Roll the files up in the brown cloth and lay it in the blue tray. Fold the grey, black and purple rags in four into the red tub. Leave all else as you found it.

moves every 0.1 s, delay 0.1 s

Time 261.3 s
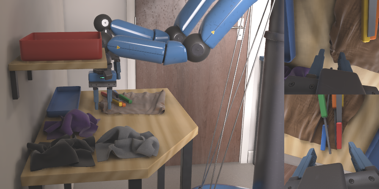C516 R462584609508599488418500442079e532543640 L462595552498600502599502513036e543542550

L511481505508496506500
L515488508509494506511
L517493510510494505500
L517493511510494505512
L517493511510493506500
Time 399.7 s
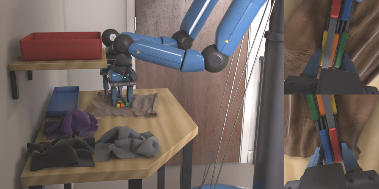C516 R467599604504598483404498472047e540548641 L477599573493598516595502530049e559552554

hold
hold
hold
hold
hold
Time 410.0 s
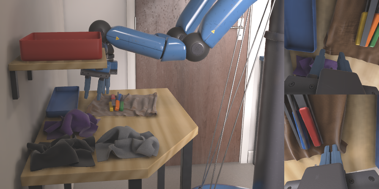C516 R459597605497600500400497494005e534543635 L453586547485599504599515502032e541541547

R497505500500500498500 L497507497499498497500
R495502499500500499507 L496506497499498497500
R494500499500500500510 L497507497499499496497
R492499499 L497508497499499496500
R489500499500500500515 L497510498499499497500
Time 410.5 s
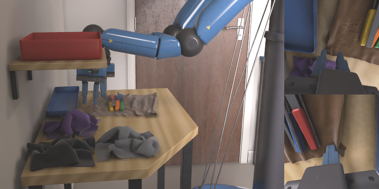C516 R456600605500600500400500494002e531541635 L451590545492600502600508505026e536536547

R488500499 L498510499499499497500
R488500499500500500506 L499510499499500497500
R488499499 L499510499499500497500
R489499499500500500503 L500510499500500497500
R491500499 L500507500
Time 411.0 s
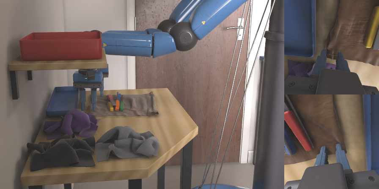C516 R450600604500600500400500494023e524535633 L450596544498600500600502506026e531532547

R493500499 L500506500500500499500
R497500500
hold
hold
hold
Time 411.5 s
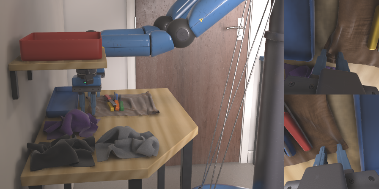C516 R447600604500600500400500494026e521532632 L450599544500600500600500506026e529529547

R497497499500498500500 L501500500
R494495497500496500500 L501501500
R491496495500496500500 L500502500
R489499493500496500500 L500503500
R492503495500497500500 L500503500
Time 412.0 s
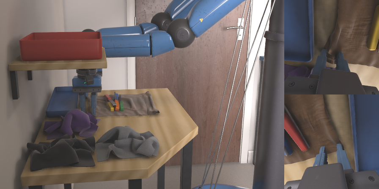C516 R444599602500600500401500489026e518528631 L450599544500600500600500506026e529530547

R497506498 L500503500
L500502500
hold
hold
R500501500500500500493 L500502500500500500493
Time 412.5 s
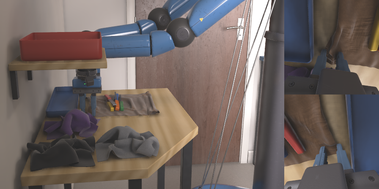C516 R442600601500600500401500487026e515523629 L450600544500600500600500506026e529529547

R500501500
R499501500
L500502500500500499504
hold
hold
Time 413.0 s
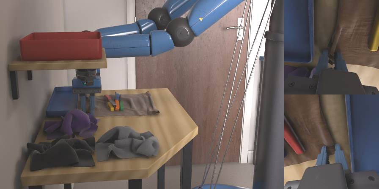C516 R442600601500600500401500487019e515523629 L450600544500600500600500506019e528529547

R500501500500500500494 L500502500500500500494
hold
L500502500500500500493
hold
hold
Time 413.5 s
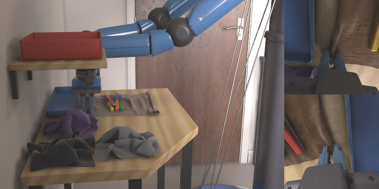C516 R442600601500600500401500487013e515523629 L449600544500600500600500506013e528529547

hold
R499501500500500500495 L501502500500500500495
L500502500
hold
hold
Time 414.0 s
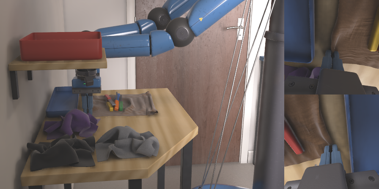C516 R442600601500600500401500487006e514523629 L449600544500600500600500506006e528529547

R500501500500500499497 L500502500500500500497
R499501500
R499502500500500500500 L499502499
hold
L500502500500500499497
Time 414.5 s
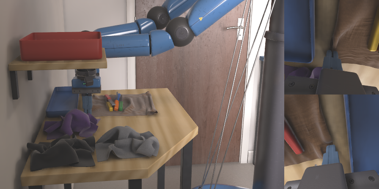C516 R442600601500600500401500487000e514522629 L449600544500600500600500506002e528529547

hold
L500502500500500500500
hold
hold
hold
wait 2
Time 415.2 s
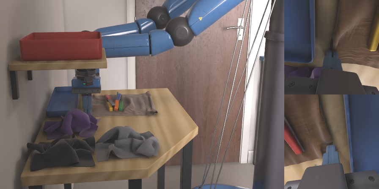C516 R442600601500600500401500487000e514522629 L449600544500600500600500506002e528528547

hold
hold
hold
hold
hold
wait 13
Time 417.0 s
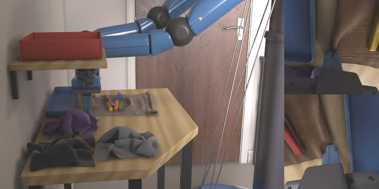C516 R442600601500600500401500487000e514522629 L449600544500600500600500506002e528528547

hold
hold
hold
hold
hold
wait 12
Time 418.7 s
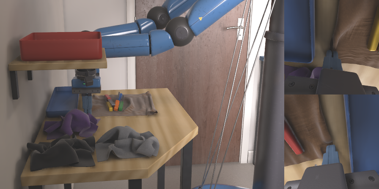C516 R442600601500600500401500487000e514522629 L449600544500600500600500506002e528528547

hold
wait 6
R500497500500500500512
R501493500500500500530
R504493500
R507495501
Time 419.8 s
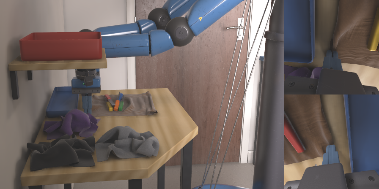C516 R442598601500600500401500487000e515524629 L449600544500600500600500506002e528528547

R507498500
R506500500
R503504500
R501506499
R500507499
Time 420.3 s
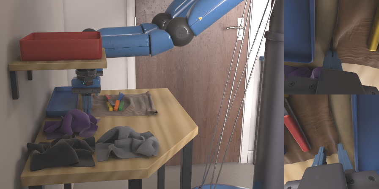C516 R445598601500600500401500487030e519529630 L449600544500600500600500506002e528528547

R499507500500500500492
R498504500
hold
R498502500
R498502500500500500493
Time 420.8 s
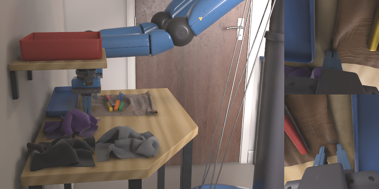C516 R444600601500600500401500487022e518527630 L449600544500600500600500506002e528528547

R498502500500500500493
R498502500500500499493
R499502500500500499494
hold
R500502501500500500497
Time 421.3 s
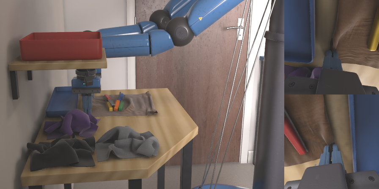C516 R443600601500600500401500487008e516525630 L449600544500600500600500506002e528528547

hold
R500502500500500500497
hold
hold
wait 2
R502498501500501501500 L502498500500500501500
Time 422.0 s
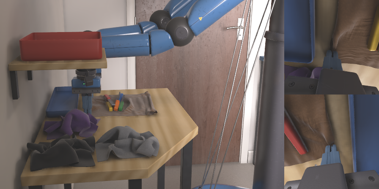C516 R443600601500600500401500487002e516526630 L449600544500600500600500506002e528528547

R504492502500501502500 L504494500500500503500
R507485502500501504500 L508488500500500505500
R510480502499501506500 L511483501500500506500
R514479503499501506500 L513483501499500506500
R515481504500501506500 L514484501499500505500
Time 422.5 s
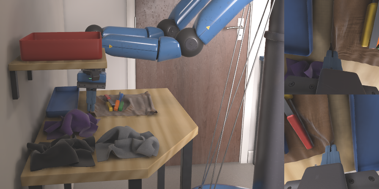C516 R447593602492600499401492489002e524535632 L453594544492600500599508506002e536537547

R516484504500501505500 L515486502500500505500
R517486504499501505500 L515488502500500505500
R518487504499501505500 L517489501500500504500
R520489504500502504500 L518490501500500504500
R522490505500502504500 L519492502500500505500
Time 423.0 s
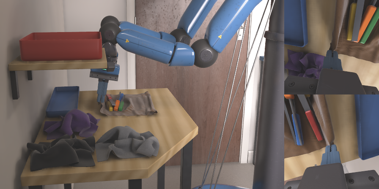C516 R456585604482598498402482491002e537546636 L462587545482598499598518506002e549546548

R521492504500502504500 L518494502499500504500
R517495503500502503500 L515495501499500503500
R511496503500501502500 L510497501500500502500
R506498502 L505499500
hold
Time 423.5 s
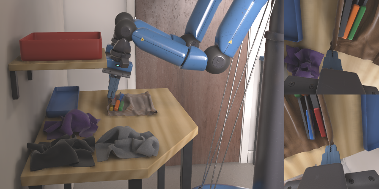C516 R466581606476597498403476494002e547551639 L470584546476597499597524506002e559552548

hold
hold
hold
R500500500500501501500
R503501500 L502500500500500501500
R507502501500500502500 L505502500500500502500
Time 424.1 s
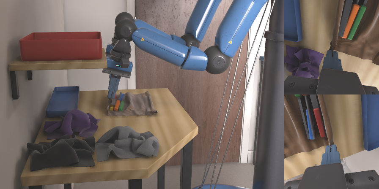C516 R466581606476597499403476494002e548552639 L470584546476597499597524506002e560552548

R511503502500500503500 L509504501500501503500
R516505503500501504500 L513505501500501504500
R519508503500501504500 L515506501499501505500
R519510503500501504500 L514507501499501505500
R517511503500501505500 L513509500500501505500
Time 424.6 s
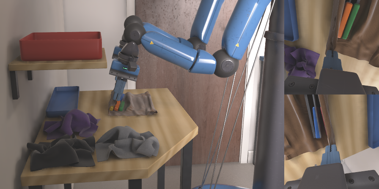C516 R473584607471596499405471495002e557555642 L475587546470595499595530504002e568556548

R515513503500501506500 L512511500500501505500
R514515503500501506500 L511511500500501505500
R513516503500501505500 L511511500500501505500
R511514503500501505500 L510510500499500505500
R508511502 L507509499499500504500
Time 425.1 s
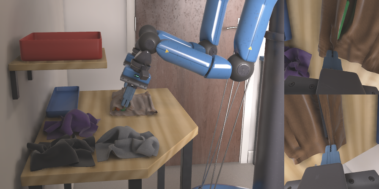C516 R481592608461592499408461497002e570559648 L481593546461592499592539502002e581559549

R505508501500500502500 L504506499
hold
hold
hold
hold
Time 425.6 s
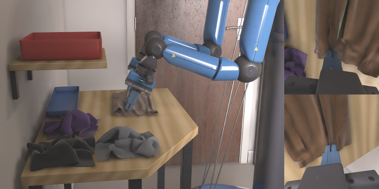C516 R483595608458591499409458497002e575560651 L484595546458591499591542502002e586560549

R501503502 L503503500
R502506502500501500510 L506506500500500500510
R503505502500501498500 L505504500500500499500
R504503501501500496516 L504502500500499496516
R503501501501500495500 L503501500500499495500
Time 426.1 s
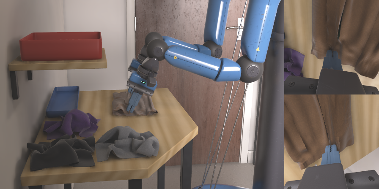C516 R484597609459591499409459498007e575560651 L485597547459591499591541502002e588560549

R503500500500500495500 L503500500500500495500
R505500500500499495500 L506500501500499495500
R508500501500498494500 L509500501500498494500
R512499502500498494500 L512499502500498494500
R514497502500498495505 L514498502500498495506
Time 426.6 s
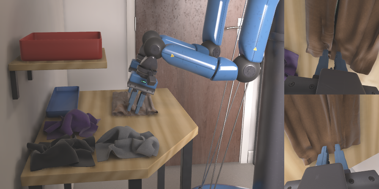C516 R487597609468595499405468496018e573560650 L488597547468595499595532504018e585560549

R511495501500498497500 L511495502500499497500
R507493500500499498511 L507491501500499498507
R506490500500499499500 L509488501
R508488500500499499504 L513486501500498498500
R512490500501499498500 L518491501
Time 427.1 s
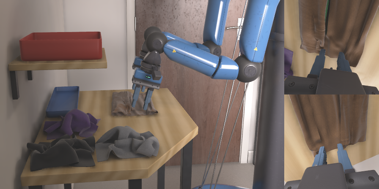C516 R493594610473596498404473494029e574560651 L494594548474596498596526506031e587560549

R516494499501498497503 L521496502501499498504
R517498498500499496500 L522499502501499497500
R516502498500499496500 L522501502500499497500
R513508499501499495500 L519506501500500496500
R508512499501500495500 L514511501501500494500
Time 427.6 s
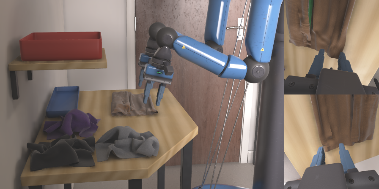C516 R501592609479598498403479491036e577560652 L506591549478598498597522509035e594560549

R504511500500500495500 L508513501501500494500
R501508500500500496500 L503511500500500496500
R500505500 L501506500500500498500
hold
hold
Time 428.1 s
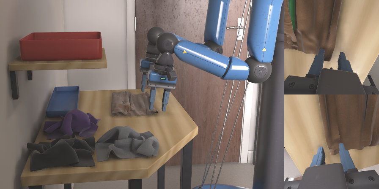C516 R503597609486599499401486491036e576560651 L510597549486599499599514509035e595560549

hold
hold
hold
L499500500
L499500500
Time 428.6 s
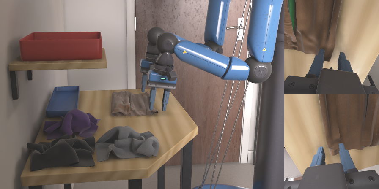C516 R503597609486599499401486491036e576560651 L510597549486599499599514509035e595560549

hold
hold
R500503500500500498500 L499503500500500498500
R499506500500500496500 L498506500500500496500
R499506500500500496500 L498506500500500496500
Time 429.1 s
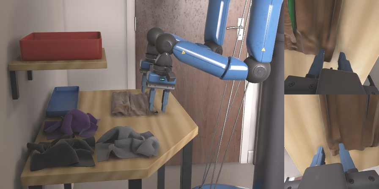C516 R503598609488599499401488491036e576560651 L509598549488599499599512509035e594560549

R500505500500500498493 L499505500500500497493
R499502500500500499500 L499502499
R499501500 L499501499
R498501500 L499501500500500500493
R498501500500500500493 L498501500500500500493
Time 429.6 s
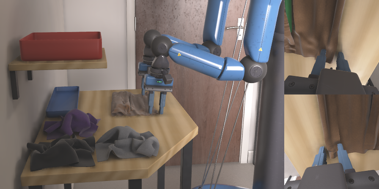C516 R503600609492600499401491491029e574560650 L508600549492600499599508509024e591560549

R497500500 L498500500500500500493
R498500500500500500493 L498500500500500500493
R499500500 L499500500500500500493
R500500500500500500494 L500500500500500500494
hold
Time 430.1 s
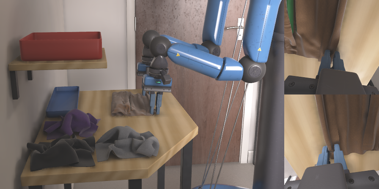C516 R501600609492600499401492491009e573560650 L507600549492600499599508509008e590560549

R500500500500500500497 L500500500500500500497
hold
hold
hold
R500496500500500502497 L500496500500500502497
R499492500500500504500 L499492500500500504500
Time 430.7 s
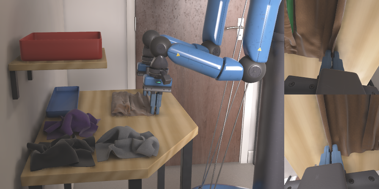C516 R501600609491600499401491491005e573560650 L507600549491600499599509509006e590560549

R498487500500500506500 L497487500500500506500
R497483500499500507500 L495482500499500507500
R494482500499500507497 L493479500499500508500
R491481500500501507500 L490479499499501508500
R489481499500501507500 L488480499500501507500
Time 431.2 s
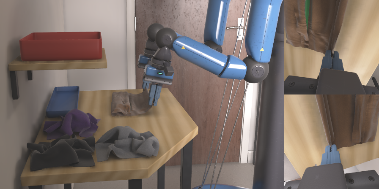C516 R499592609479598498403479491002e575560651 L505591549479598498597522509006e593560549

R487481498499501507500 L486481499500501507500
R485483498499501507500 L484483499499501506500
R483485499500500506500 L482484498499500505500
R482487499500500505500 L481486498500500505500
R482488499499500505500 L481487499500500504500
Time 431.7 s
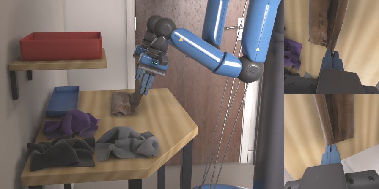C516 R491582608467594498406467492002e572560649 L496581548467594497594533507006e588560549

R485490499500500504500 L485490499500500503500
R490493499500500503500 L490492499500500503500
R495496500 L495496499
hold
hold
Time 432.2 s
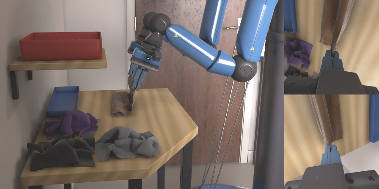C516 R485578608462593497408462493002e569559647 L490577547463593497593537507006e583559549

hold
hold
R496498499 L496498500
R492496499500500501500 L492496500499500501500
R488494499500500502500 L487494499499500502500
R485493499500500503500 L484493499500500503500
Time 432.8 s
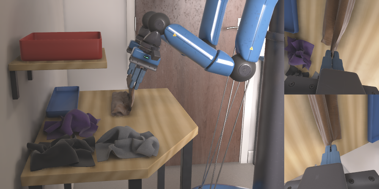C516 R483577608462592497408462493002e567559646 L488576547462593497592538507006e581559549

R483494499500500503500 L482494498500500503500
R483496499500500503500 L482496498500500503500
R482499499499500503500 L482499499500500503500
R482502499499500503500 L482503499500500503500
R483503498500500503500 L482504498500500503500
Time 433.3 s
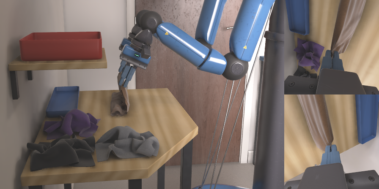C516 R474575607457590496410457493002e562557644 L478574546458590497590543507006e575558549

R483505498500500503500 L483505498500500503500
R484507499 L483507499
R485507499500500502500 L484508499499500501500
R485508499 L486510499
R486510500 L487511499500500501500
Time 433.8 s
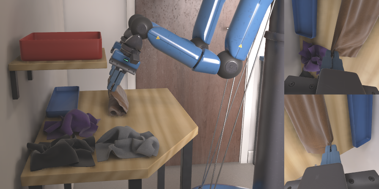C516 R465578606454589496412453493002e558556643 L469578546454589496589546507006e570556549

R488512499 L488512499
R488512499500500500500 L488513500
R489513500500500499500 L489514500500500499500
R491513500500500498500 L491515500500500498500
R493511500 L494513500500500498500
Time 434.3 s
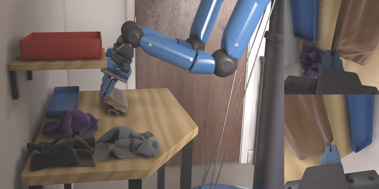C516 R458585606454589496411454493002e554554642 L462585545454589496589546507006e566555549

R496508500500500499500 L497508500500500498500
R499504500500500499500 L499504500
hold
hold
hold
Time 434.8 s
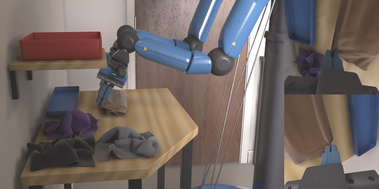C516 R455589606456590496410456493002e552554641 L460589545457590496590543507006e563554548

hold
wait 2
R498502500500500498500 L498502499500500498500
R495505499500500496500 L495505499501500496500
R493508499501500494500 L494508499501500494500
R495511500501500492500 L495510499500500492500
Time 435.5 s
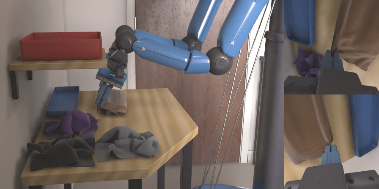C516 R454590605459591496409459493002e550553640 L459591545459591497591541507006e561553548

R498510500500500491500 L498510500500500491500
R502509500500500491500 L502509501501500491500
R505508501501500491500 L504507501501500491500
R506506501501500491500 L506507500501500491500
R507506501501500491500 L507507500501500491500
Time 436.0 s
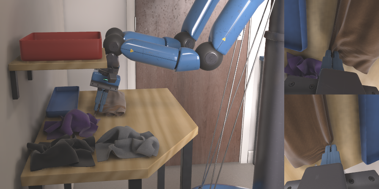C516 R454596605475597498404475492002e542549638 L458596545475597498597525507006e552549548

R506506501501500491500 L506506500500500492500
R505505501501500493500 L505504501500500493500
R504502501500500495500 L504503501500500495500
R503501500500500497500 L503501500500500497500
hold
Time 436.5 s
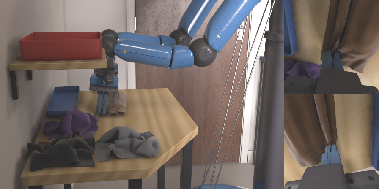C516 R457599606489599499401489492002e537546637 L461599545489599499599511507006e548546548

L500500500
hold
hold
R500503501500500494500 L500502500501500495500
R500505501501500489510 L500504500501500490506
